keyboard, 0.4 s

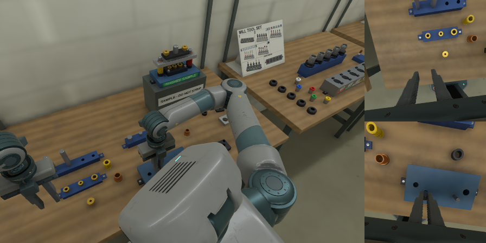R -62 781 484, 0 100 0, 85 0 52, 10. L -383 684 295, 0 100 0, 85 0 52, 33. Base. Camera 862, 3 72 69, 100 -5 0

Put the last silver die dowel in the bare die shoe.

R> d1 f4 x10
